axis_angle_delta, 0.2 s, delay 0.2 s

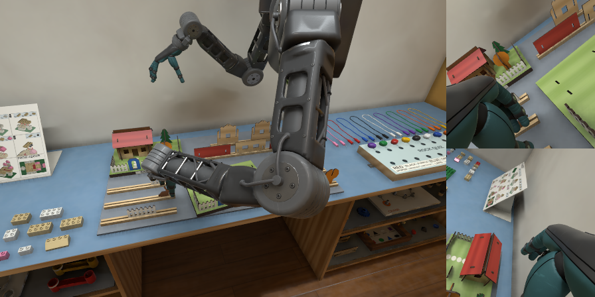R 458 -160 356, 0 0 -100, 100 0 0, 96, tips 15 -12 123, 21 106 124, 4 106 125, -13 107 122. L 373 209 118, 0 0 -100, -34 94 0, 20, tips 15 -29 124, 23 -64 126, 6 -64 125, -10 -40 67. Base. Camera 149 807 705, 7 -82 -57, -100 -9 0

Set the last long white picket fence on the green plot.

right position: 0.0 0.0 0.0; rotation: 0.85 0.53 -0.01 0.1
left position: 9.1 2.9 -2.2; rotation: 0.56 -0.11 -0.82 0.8; gripper: 2.0; thumb: 0.0 0.0 0.0; index: 0.0 0.0 0.0; middle: -0.1 0.0 0.0; ring: 0.0 0.0 0.0
base: 0.0 0.0 0.0
